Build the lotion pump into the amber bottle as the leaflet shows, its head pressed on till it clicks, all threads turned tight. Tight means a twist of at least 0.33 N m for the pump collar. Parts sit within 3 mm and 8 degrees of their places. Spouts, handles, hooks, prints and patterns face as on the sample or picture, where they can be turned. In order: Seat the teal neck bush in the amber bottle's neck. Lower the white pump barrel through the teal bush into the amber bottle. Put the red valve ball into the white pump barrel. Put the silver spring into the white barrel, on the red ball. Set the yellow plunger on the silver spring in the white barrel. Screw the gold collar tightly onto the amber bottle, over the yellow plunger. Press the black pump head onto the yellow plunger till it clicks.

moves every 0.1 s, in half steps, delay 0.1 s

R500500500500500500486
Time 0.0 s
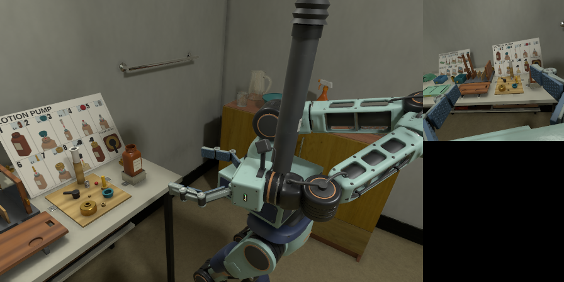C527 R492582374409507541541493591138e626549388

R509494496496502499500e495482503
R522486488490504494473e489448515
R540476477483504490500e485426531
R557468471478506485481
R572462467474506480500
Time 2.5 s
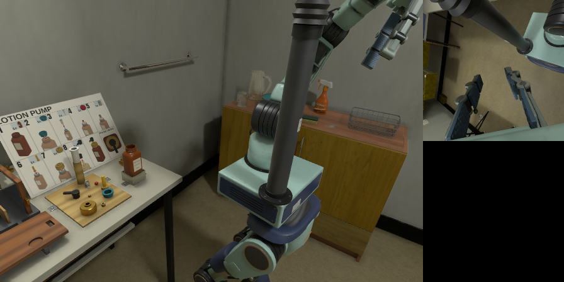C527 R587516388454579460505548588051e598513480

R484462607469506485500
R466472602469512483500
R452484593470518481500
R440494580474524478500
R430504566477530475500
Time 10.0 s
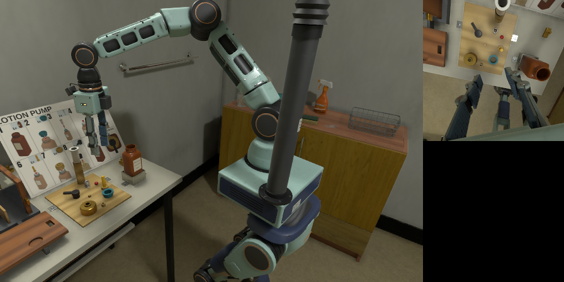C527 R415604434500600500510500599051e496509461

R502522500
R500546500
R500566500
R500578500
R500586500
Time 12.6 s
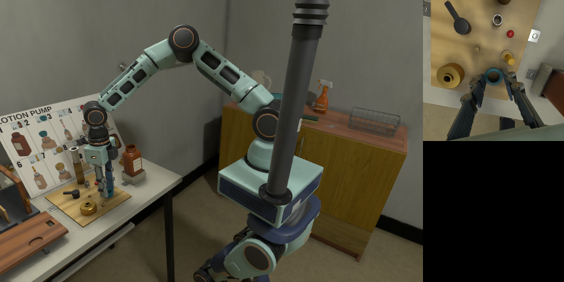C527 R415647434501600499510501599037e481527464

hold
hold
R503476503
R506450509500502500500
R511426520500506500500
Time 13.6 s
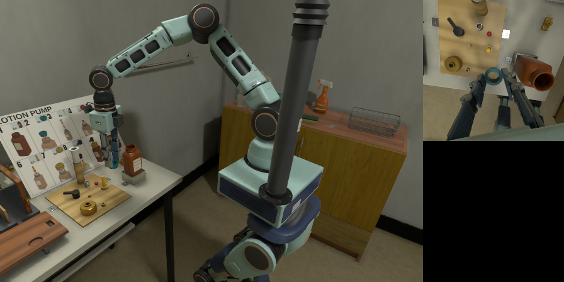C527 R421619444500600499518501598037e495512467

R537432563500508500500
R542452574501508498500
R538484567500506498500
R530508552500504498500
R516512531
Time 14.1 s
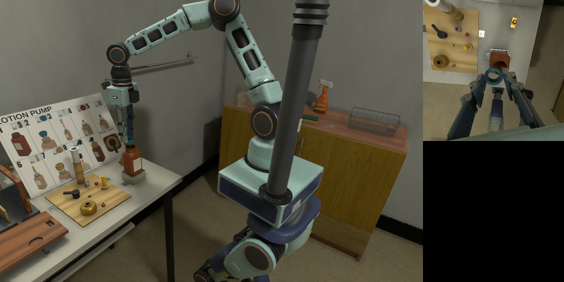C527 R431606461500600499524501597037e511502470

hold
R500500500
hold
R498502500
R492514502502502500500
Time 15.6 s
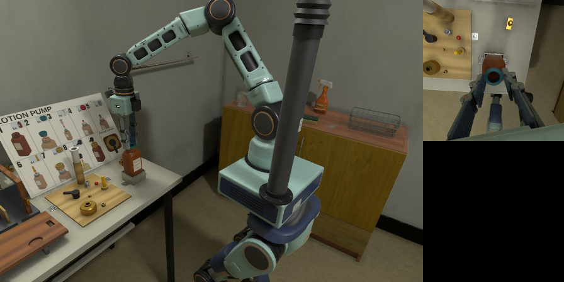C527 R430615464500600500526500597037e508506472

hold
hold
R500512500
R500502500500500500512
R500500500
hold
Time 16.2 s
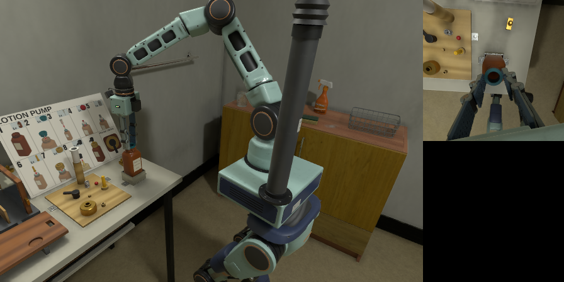C527 R430615464500600500526500597038e508505472

hold
hold
hold
R496478499501500504500
R484458496502498508500
R458452488503496514500
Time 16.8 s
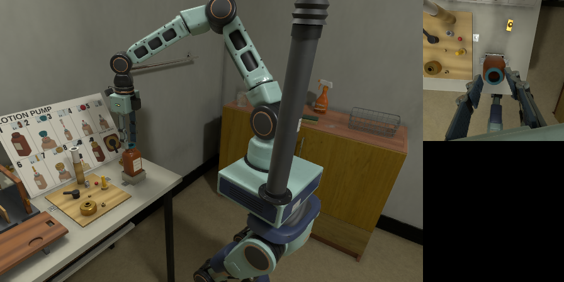C527 R429612464498600501525500597049e509505472

R429462481505494519500
R409474476506492525500
R404484473505492526500
R400490474505492526500
R401496476505492526500
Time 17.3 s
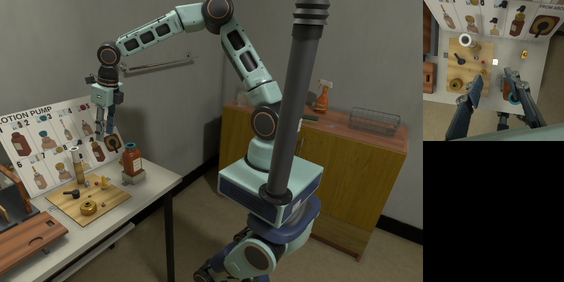C527 R408604458478598504519500598049e506505468

R402504474505492528500
R409514474505492526495
R433528482502494522500
R460534490501496518500
R483522498
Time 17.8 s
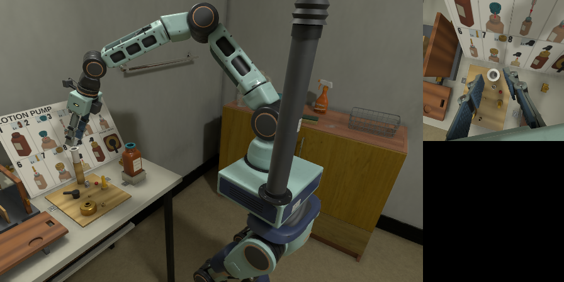C527 R385608452458591505513500599044e495511465

R495510497501498504500
hold
hold
R500512502
R500524502
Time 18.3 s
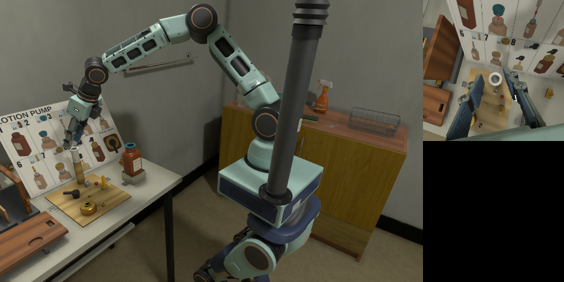C527 R384610452455589505512500599044e494512465

R500524502
R500516500
hold
hold
hold
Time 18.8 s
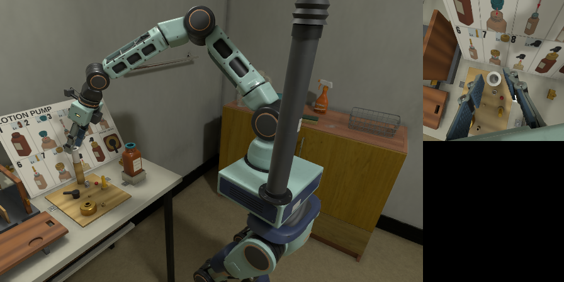C527 R384614452455589505512500599044e493513465

R500502500500500500480
R500502500
hold
hold
hold
R500500500500500500493
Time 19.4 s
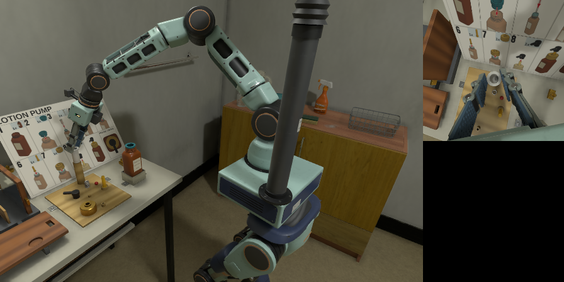C527 R384614452455589505512500599030e493513465

R500500500500500500504
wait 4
R500474500
R500448500
R502428500
R500420502
R500416502
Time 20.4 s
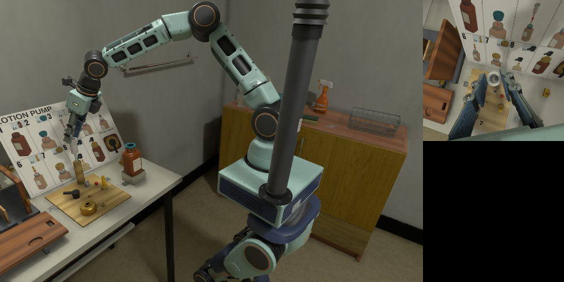C527 R384603452455589505512500599030e496510465

R506418500
R530424505500504500500
R561434511500506500500
R581442516500506500500
R587448517500506498500
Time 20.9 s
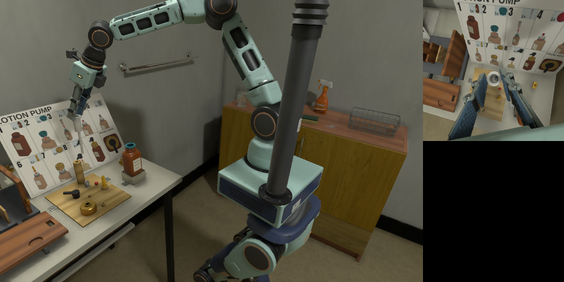C527 R393582454455589507515500599030e507501463

R589456516500506498500
R593462517500506498500
R598474518500506498500
R595488517500506498500
R569498511
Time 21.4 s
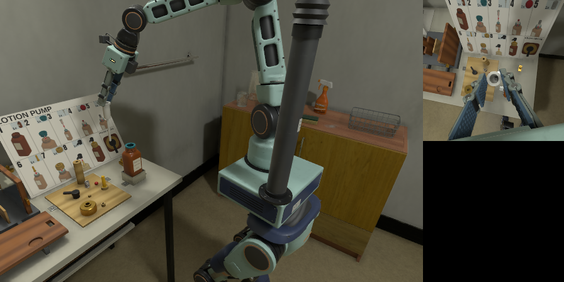C527 R419572458455589509520501598030e533488453

R537504507500502498500
R522506507500502498500e515496480
R522504507e516496490
R524504504500502498500e517498494
R522504505e516498500
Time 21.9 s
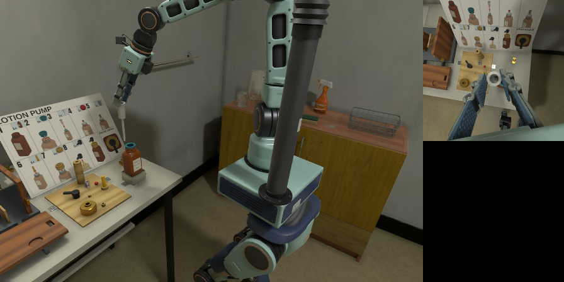C527 R429572460456589510523500597030e542484441

R522506505e519500510
R522504505500502500500e524500521
R524504504e528502530
R537508507500502500500e540504541
R544512509e545508548
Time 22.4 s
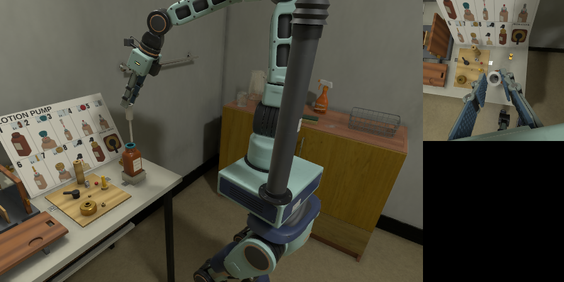C527 R435574461456589511524500597030e548484445

R528506505498502500500e529506532
R508502500e509502510
Re498500500
hold
R494502501
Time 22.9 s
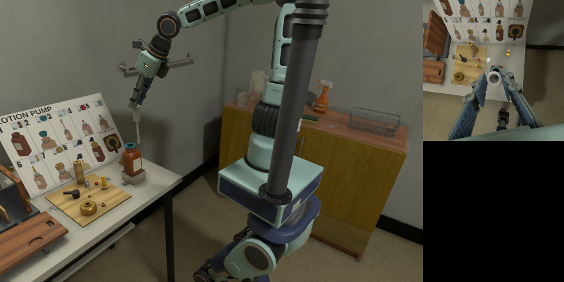C527 R440575462456589511525501597030e554485452

R474504503e470498487
R458510505e451496478
R460524504502500500500e451498479
R470536506e461504508
R480552503e467510533
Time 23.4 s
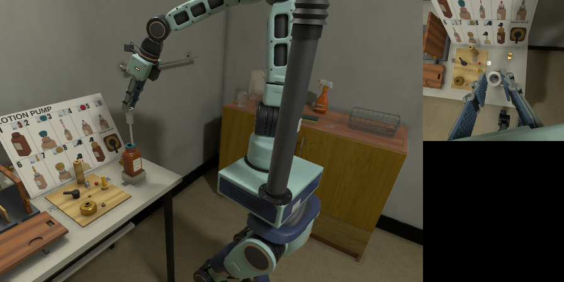C527 R432579463457589511525500597030e546485448

R492574502
R498580500
R502568500
R502552500
R502538500
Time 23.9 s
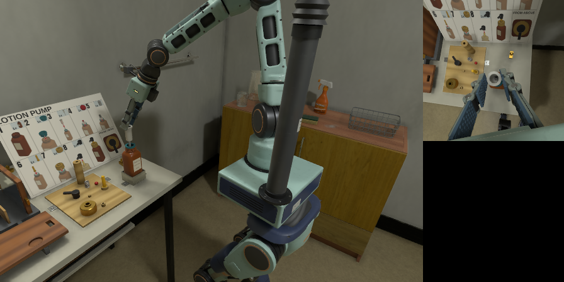C527 R431597464456589511525500597030e537488456

R500530500
R500530500
R500536498
R500544500
R500542500
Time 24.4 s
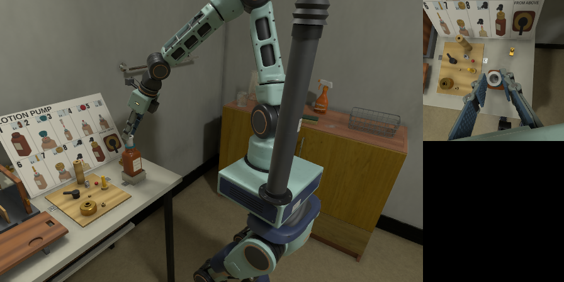C527 R431607464456589511525500597030e531490459

R502532500
R502516500
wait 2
R500500500
hold
R500500500500500500512
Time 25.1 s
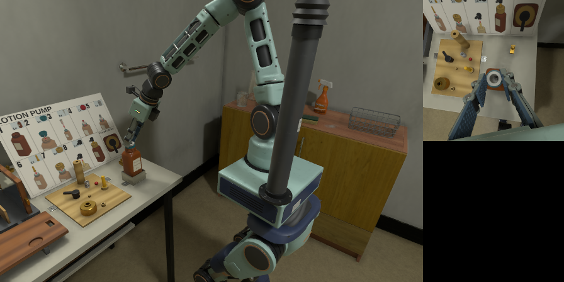C527 R431613464456589511526500597030e527491460

hold
hold
hold
hold
hold
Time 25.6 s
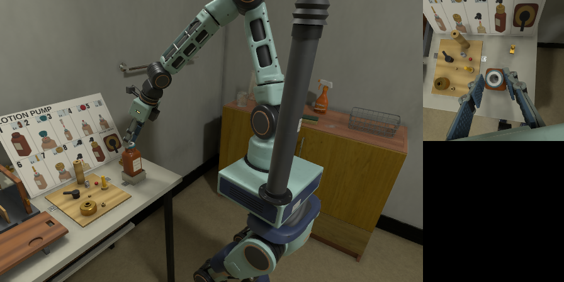C527 R431613464456589511526500597042e527491460

R488484495500496498500
R474470488499492496495
R445478477498486492500
R419498465499478490494
R412532463499474488500
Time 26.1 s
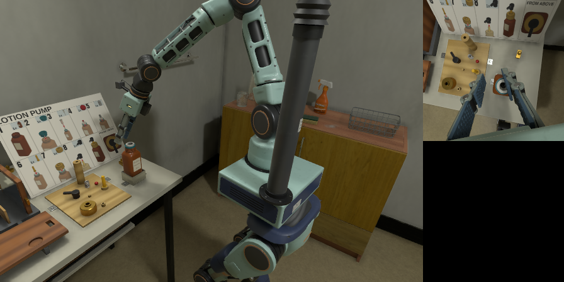C527 R422608460459591507517500598035e525494465

R423560466499472490497
R439580472499472490500
R448592476499474490500
R458596482499474490500
R465596484502474491494
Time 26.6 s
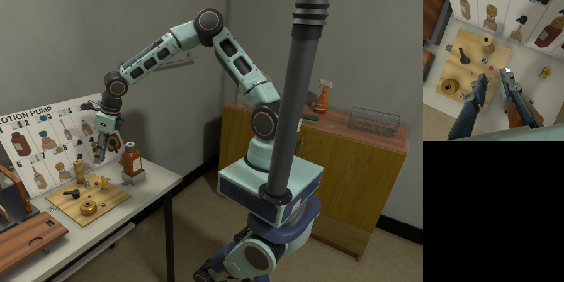C527 R404628452470595497492501600030e500515477

R472582489502478493500
R479562489501484496500
R488532495501492498500
hold
hold
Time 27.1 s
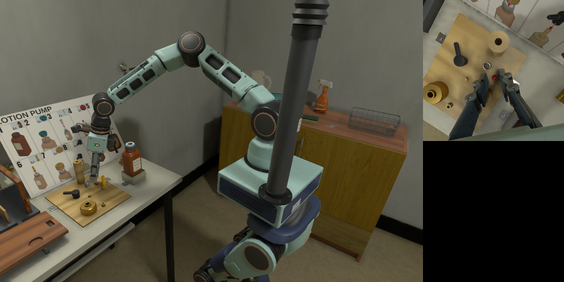C527 R398644449477597494477501597024e486532479

R500500502
hold
hold
R500514500
R500528500
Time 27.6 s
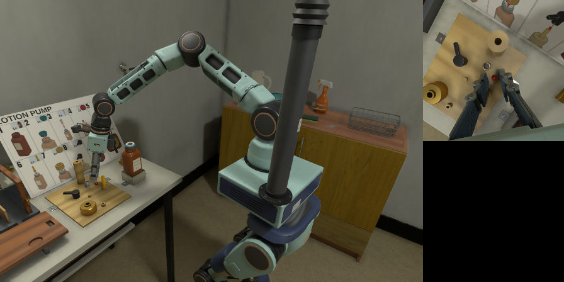C527 R398644449476597494477500597024e486532479

R500530498
R500520500
R502510500
hold
hold
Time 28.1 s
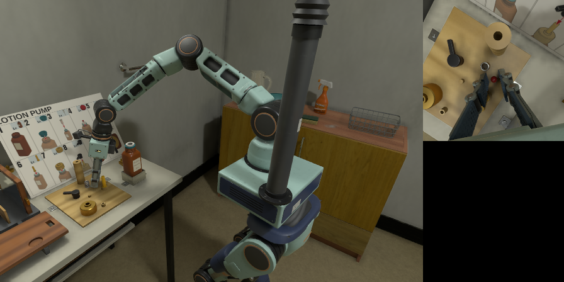C527 R399650449477597494477500597024e485535479

R498500500498500500486
hold
hold
hold
hold
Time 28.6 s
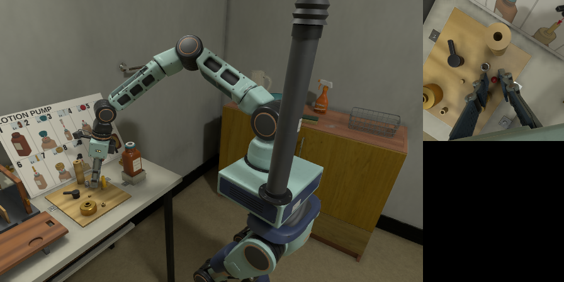C527 R398650449476597493477501597024e485535480

hold
hold
hold
hold
R500500500500498500497
hold
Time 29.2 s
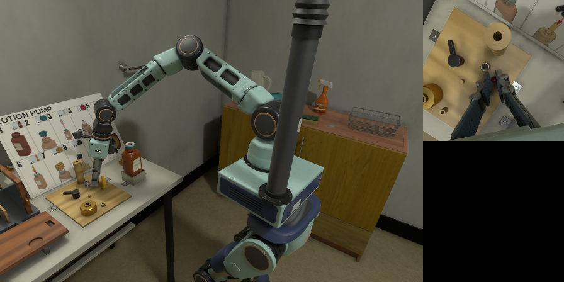C527 R398650449476597493477501597013e485535480

hold
R500476500500504500500
R500452500500506500500
R502426500500512500500
R504410501500518500500
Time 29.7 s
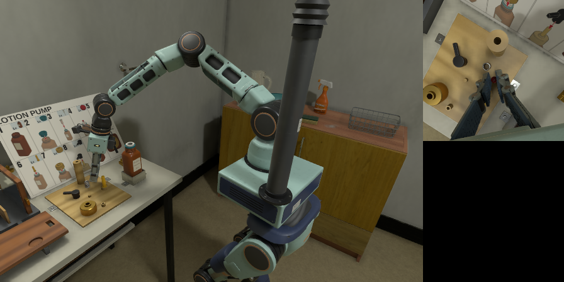C527 R398643449476597494479501598013e486532479

R514400505500522500500
R523402509500522500500
R537410515500522500500
R553422521500522498500
R569438528500522498500
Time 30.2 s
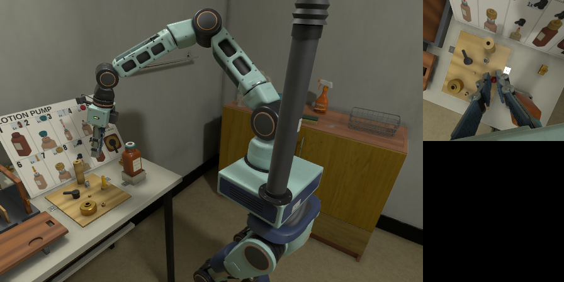C527 R405617452475597499500501600013e498515475

R583454532500522498500
R590468535500522498500
R588480535500522498500
R576490532500518498500
R555496523500512498500
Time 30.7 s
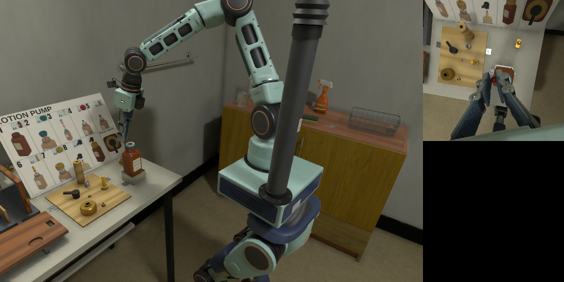C527 R428607461475597504521501598013e520499471

R530500513501508498500
hold
hold
hold
R486510503
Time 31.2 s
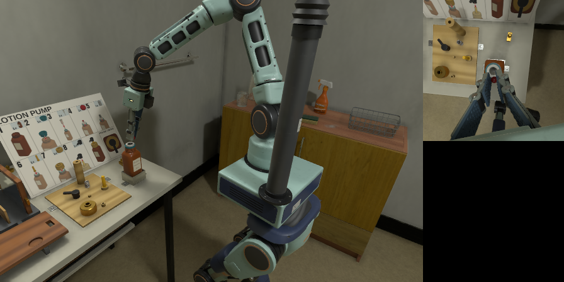C527 R433607463476597506525500597013e526495468

R475522506
R479526507
R490520502
R498510500
hold
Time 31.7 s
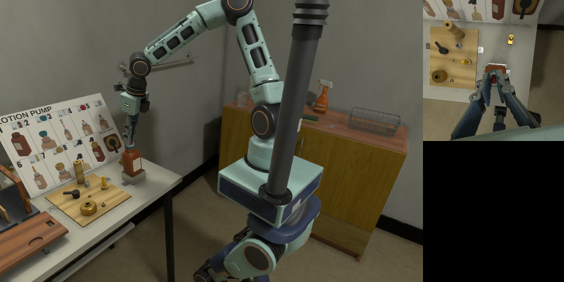C527 R429611464477597506525500597013e520498471

hold
hold
R500500500500500500510
hold
hold
hold
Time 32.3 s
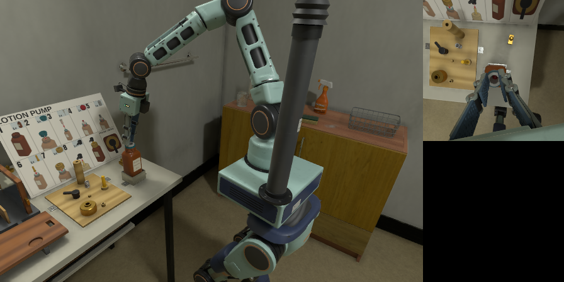C527 R429612464477597506525500597023e520498471

hold
hold
R488488495500500502500
R472478487501498504500
R445488471501496506500
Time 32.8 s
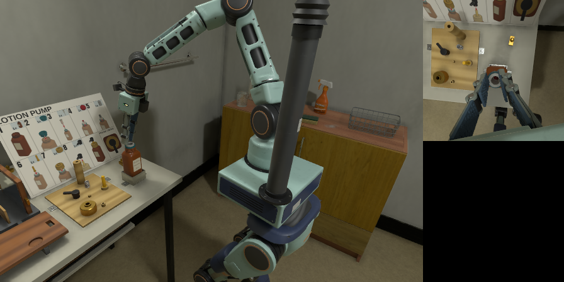C527 R428610463476597506525500597023e520498471

R421510458502496510500
R414534454503496512500
R419550457501496512500
R426566463502496514500
R436576469503496514500
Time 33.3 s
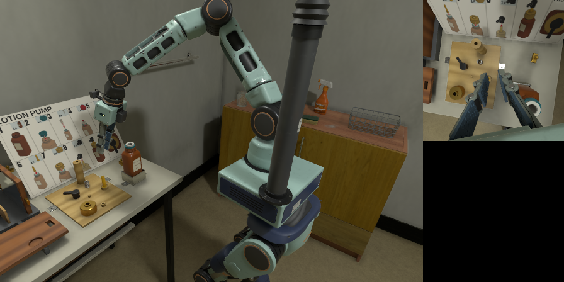C527 R407617453467594507521500598023e505506469

R445582471503496514500
R452584473502496514505
R460572479501496512500
R472552487502496508500
R488528493
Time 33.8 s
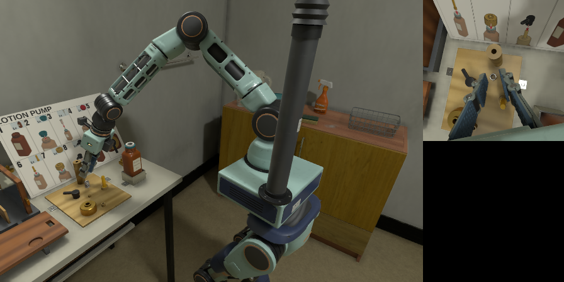C527 R394638446458590507518500598028e488517462

R496508499
R500500502
hold
hold
R500500500
R500508500
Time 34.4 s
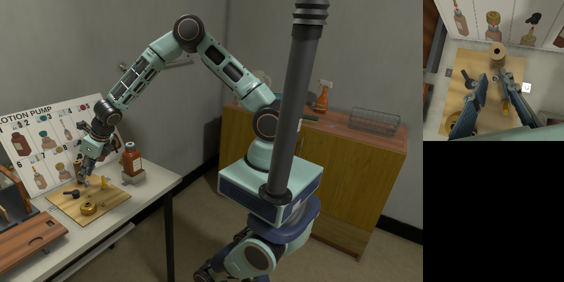C527 R393640445457590508517500599028e486519461

R500520500
R500524500499500502500
R500520498
R500512500500500500500
R500506500
